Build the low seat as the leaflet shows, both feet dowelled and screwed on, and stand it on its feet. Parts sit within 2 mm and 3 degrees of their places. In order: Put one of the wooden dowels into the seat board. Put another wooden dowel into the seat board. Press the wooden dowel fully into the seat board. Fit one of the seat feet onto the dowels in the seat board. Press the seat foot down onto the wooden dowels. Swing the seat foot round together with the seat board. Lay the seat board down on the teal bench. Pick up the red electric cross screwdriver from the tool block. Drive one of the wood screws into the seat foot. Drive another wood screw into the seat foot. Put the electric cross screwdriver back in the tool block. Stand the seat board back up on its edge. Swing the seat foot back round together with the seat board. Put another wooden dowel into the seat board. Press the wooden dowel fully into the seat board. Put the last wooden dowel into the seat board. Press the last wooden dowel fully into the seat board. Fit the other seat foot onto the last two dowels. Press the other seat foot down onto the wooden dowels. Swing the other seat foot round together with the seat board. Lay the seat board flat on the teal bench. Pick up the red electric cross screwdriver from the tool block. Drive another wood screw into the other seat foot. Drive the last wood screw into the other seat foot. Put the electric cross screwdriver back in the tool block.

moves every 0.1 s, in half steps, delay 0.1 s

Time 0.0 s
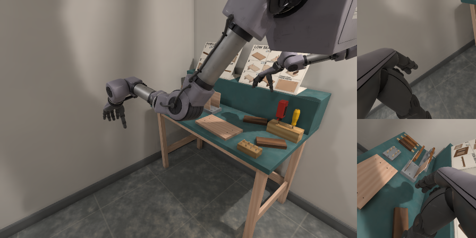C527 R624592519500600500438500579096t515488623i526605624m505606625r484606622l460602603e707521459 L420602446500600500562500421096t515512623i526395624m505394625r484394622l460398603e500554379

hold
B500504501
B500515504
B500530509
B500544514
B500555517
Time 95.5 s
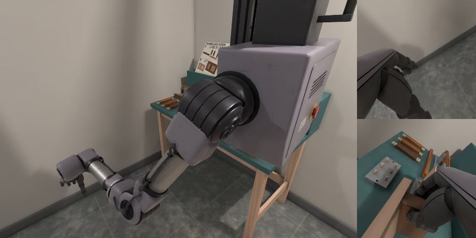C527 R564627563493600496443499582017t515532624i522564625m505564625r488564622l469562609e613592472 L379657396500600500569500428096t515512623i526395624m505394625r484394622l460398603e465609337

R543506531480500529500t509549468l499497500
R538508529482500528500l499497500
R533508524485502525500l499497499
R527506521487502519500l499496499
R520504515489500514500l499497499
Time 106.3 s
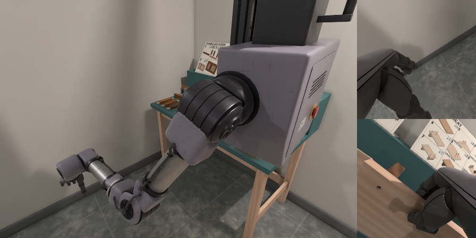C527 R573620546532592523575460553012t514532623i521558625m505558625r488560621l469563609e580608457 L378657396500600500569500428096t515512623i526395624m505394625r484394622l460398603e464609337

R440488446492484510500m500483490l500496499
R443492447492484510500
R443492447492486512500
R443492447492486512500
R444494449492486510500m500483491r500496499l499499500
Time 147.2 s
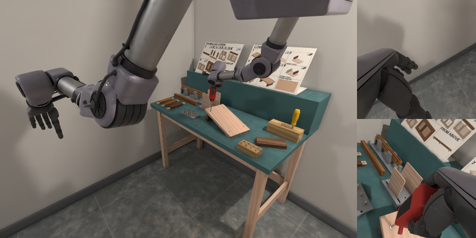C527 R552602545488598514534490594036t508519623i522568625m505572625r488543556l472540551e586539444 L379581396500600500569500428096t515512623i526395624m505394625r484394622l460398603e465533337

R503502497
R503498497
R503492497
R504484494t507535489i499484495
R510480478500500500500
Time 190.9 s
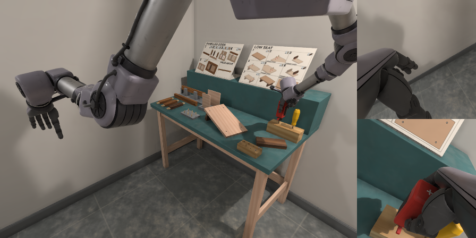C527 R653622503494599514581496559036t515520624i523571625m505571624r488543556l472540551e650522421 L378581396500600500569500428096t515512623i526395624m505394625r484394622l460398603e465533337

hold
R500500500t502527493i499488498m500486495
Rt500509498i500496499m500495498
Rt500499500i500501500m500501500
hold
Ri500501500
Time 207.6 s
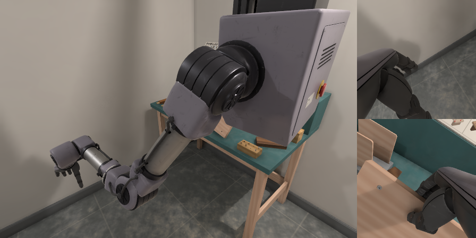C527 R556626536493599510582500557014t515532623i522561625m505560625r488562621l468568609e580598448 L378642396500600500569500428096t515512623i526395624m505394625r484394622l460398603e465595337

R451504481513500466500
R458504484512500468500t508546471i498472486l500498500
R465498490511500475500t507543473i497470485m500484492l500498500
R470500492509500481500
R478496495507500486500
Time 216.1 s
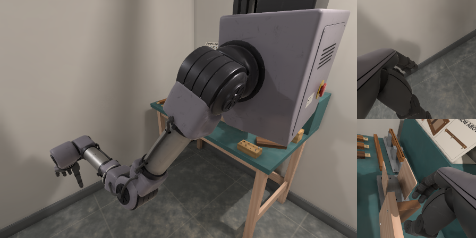C527 R578607563479598498503503600044t515518624i523576625m505576625r487576621l466576609e627573468 L379642396500600500569500428096t515512623i526395624m505394625r484394622l460398603e465594337

R505490524499464512500
R505490524497464512500
R505490524499464512500
R505490524499464512500
R505490524499464512500
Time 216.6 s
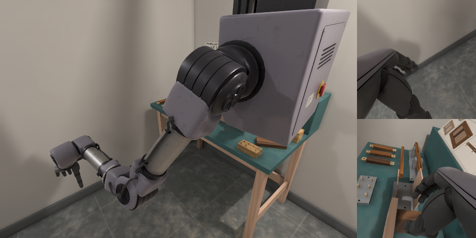C527 R578605568471595489474504596044t515518624i523576625m505576625r487576621l466576609e627566474 L378642396500600500569500428096t515512623i526395624m505394625r484394622l460398603e465594337

R502490523499466512500
R502492519498472510500
R500494513499478507500
R499496507500486504500
hold
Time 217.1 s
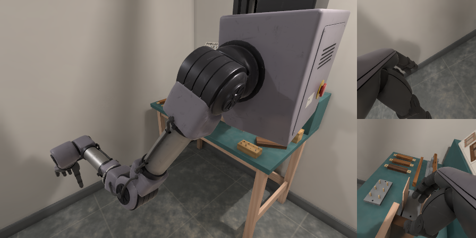C527 R579602574466591477445500584044t515518624i523576625m505576625r487576621l466576609e613558484 L379642396500600500569500428096t515512623i526395624m505394625r484394622l460398603e465595337

hold
hold
hold
hold
R502500499
R502502499
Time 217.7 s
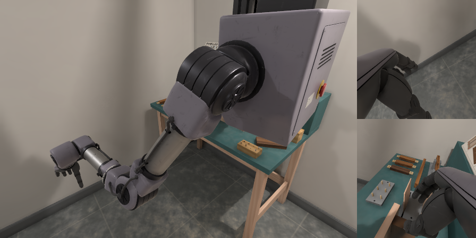C527 R579602574466591477443500582044t515518624i523576625m505576625r487576621l466576609e611557485 L379642396500600500569500428096t515512623i526395624m505394625r484394622l460398603e465595337

hold
hold
hold
R500504500 L500504500
R500516500e502520499 L500518500e500518500
R500534500e502538499 L500536500e500536500
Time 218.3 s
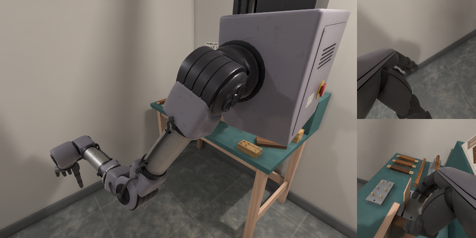C527 R579603574466591477443500582044t515518624i523576625m505576625r487576621l466576609e611557485 L379642396500600500569500428096t515512623i526395624m505394625r484394622l460398603e465594337

R502550499e500548500 L502548499e500548500
R500554500e498548501 L500552500e501546502
R498550501e497546499 L500550500e501544502
R500542500e502544499 L498542501e500544500
R502526499e504536500 L500526500e498536496
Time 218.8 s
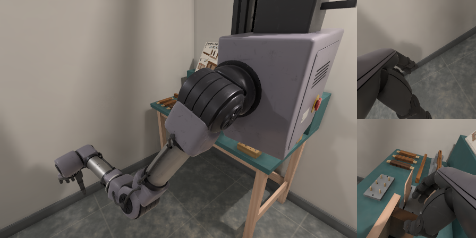C527 R579614574466591477443500582044t515518624i523576625m505576625r487576621l466576609e611568485 L379654396500600500569500428096t515512623i526395624m505394625r484394622l460398603e465605338

hold
L500500500
R498498501
hold
hold
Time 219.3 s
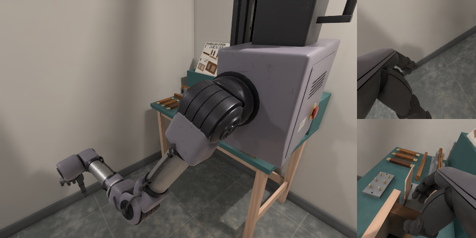C527 R579617574466591477443500582044t515518624i523576625m505576625r487576621l466576609e612572485 L378657396500600500569500428096t515512623i526395624m505394625r484394622l460398603e465610337

R497512497t500503500i500497500m500496500r500497500l501497500
R493524494t500507500m500498500r500496500
R490530492t502524495i499488498m500493498
R490528492t500501500i500498500m500498500r500499500
R490526493502500499500m500499500
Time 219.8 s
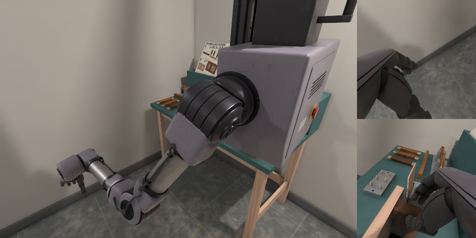C527 R577622573466591477443500582024t516531622i522569625m505572624r487573621l466574609e611574484 L379657396500600500569500428096t515512623i526395624m505394625r484394622l460398603e465610337

R490526493t499488502
R490524493
R493518494t500498500
R494516496
R494514496t500501500
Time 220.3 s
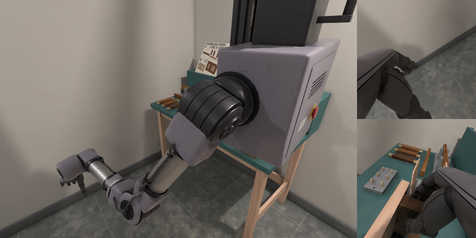C527 R575627571466591477443500582036t515521624i523572625m505572625r487573621l466574609e611578482 L378657396500600500569500428096t515512623i526395624m505394625r484394622l460398603e465610337

R497510497
hold
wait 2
Rt500502500i500497500m500497500r500497500l501496500
Rt500504500i500495500m500495500r500496500l501495500
Rl501495500
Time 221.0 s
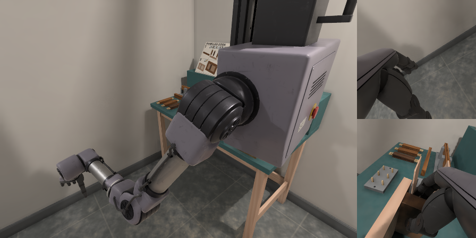C527 R575629571466591477443500582035t515522624i523571625m505572625r487573621l467573609e611579482 L379657396500600500569500428096t515512623i526395624m505394625r484394622l460398603e465610337

Rt500503500i500495500m500495500r500496500l501495500
Rt500503500i500495500m500495500r500496500l501495500
Rt500503500i500495500m500495500r500496500l501495500
Rt500503500i500500499m500501500r500496500l501495500
Rt500503501i500501500m500501500r500496500l501496500
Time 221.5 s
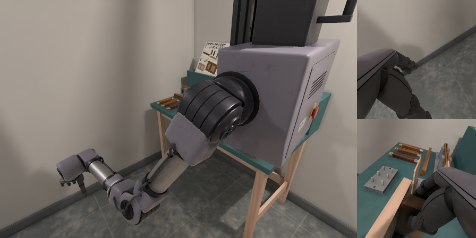C527 R575629571466591477443500582023t515527624i522565626m505565626r488566621l468565609e611579482 L378657396500600500569500428096t515512623i526395624m505394625r484394622l460398603e465610337

Rt499500500i500498500m500498500r500495500l501496500
Rt502520494i499487497m500492498r500498499l500499500
Rt505539481i498476491m500487495r500494498l500497499
Rt508551468i498471486m500484492r501492497l500496499
Rt508549469r501493498l500496499
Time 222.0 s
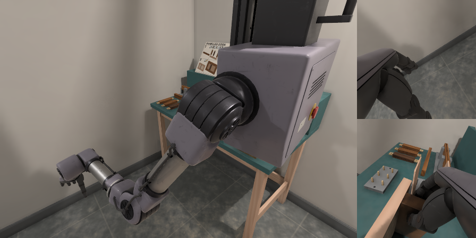C527 R575629571466591477443499582018t515530624i522563625m505564625r488564621l469562609e611579482 L378657396500600500569500428096t515512623i526395624m505394625r484394622l460398603e465610337

Rt508549469i497470486m500483493l500497499
Rl500497499
Rr501492498l500497499
Ri497469485m500482492l500497500
hold
hold
Rr501491497l500496499
R499502498
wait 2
Rl499497499
R499502498499500498500
R492500493503500492500l499497500
R483496486509500485500l499498500
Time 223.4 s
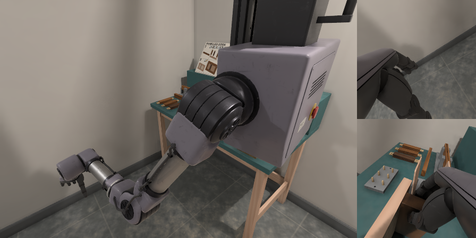C527 R574629571467592478443500582017t515531624i522563625m505563626r488563622l469561609e611579482 L379657396500600500569500428096t515512623i526395624m505394625r484394622l460398603e465610337

R469494477514500478500
R461492472517500475500l499496499
R456492467520502471500l499496499
R455496468522502470500l499497499
R455500468520500471500l499497500
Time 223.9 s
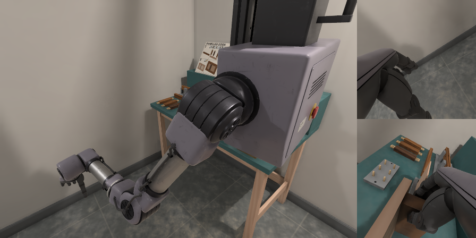C527 R567627565488599492443500582017t515531624i522563625m505563626r488563622l469561609e616587475 L379657396500600500569500428096t515512623i526395624m505394625r484394622l460398603e465610337

R455504468519500469500l499498500
R457506469519500469500l499498500
R456510467521500468500l499497499
R458514471520502471500l499497499
R458516471520502471500t509549469l499497499
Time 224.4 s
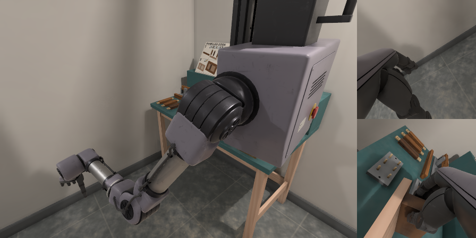C527 R557628558514599510443500582017t515531624i522563625m505563626r488563622l469561609e605599467 L378657396500600500569500428096t515512623i526395624m505394625r484394622l460398603e465610337

R460520470521500468500l499498500
R461522472521500468500l499498500
R461522474522502470500l499499500
R461520474522502470500r500493498l499498500
R461524474522500470500l499498500
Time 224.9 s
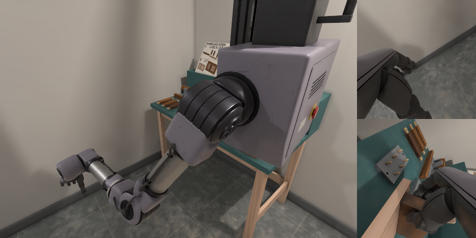C527 R549632552537590526443500582017t516531624i522563625m505563625r488563621l469561609e586610455 L378657396500600500569500428096t515512623i526395624m505394625r484394622l460398603e465610337

R463528477520500471500l499498500
R464532479521500468500l499497499
R467532480522502470500l499497499
R469536481522500470500l499497500
R472538482522500470500l498499500
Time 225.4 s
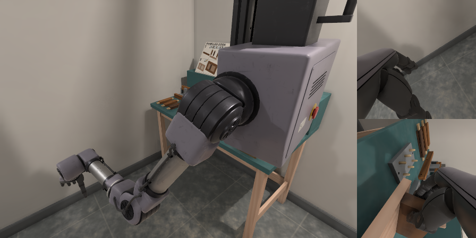C527 R541640547559570540443501582017t516531624i522563625m505563625r488563621l469560609e572614443 L379657396500600500569500428096t515512623i526395624m505394625r484394622l460398603e465610337

R475540485522500470500l498498500
R476540487521500473500t507549469l499497499
R480538489520500476500l499497500
R482534490517500479500r501492497l498498500
R489528494514500483500l498498500
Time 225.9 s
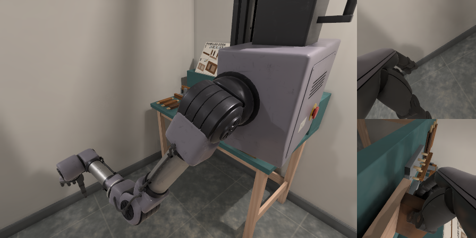C527 R535650543574543551443500582017t515531624i522562625m505563625r488563621l469561609e565614439 L379657396500600500569500428096t515512623i526395624m505394625r484394622l460398603e465610337

R492520497511500486500l499496499
R496510500l499496499
Rl499496499
Rl498497499
Rt509550469l498497499
R499504498502500499500t506541480i498477490m500487494r500494498l499498500
